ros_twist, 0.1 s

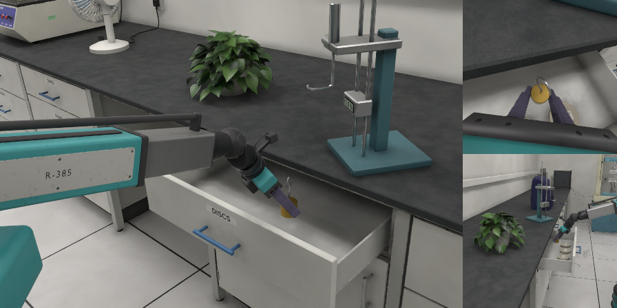R 612 -571 75, 19 -53 -82, -94 -34 0, 44. Camera -469 -459 792, 89 3 -45, 0 -100 -6

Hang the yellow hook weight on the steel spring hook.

twist: {linear: {x: -0.038, y: 0.107, z: 0.164}, angular: {x: 0.00, y: 0.00, z: 0.00}}
gripper: {position: 0.034}
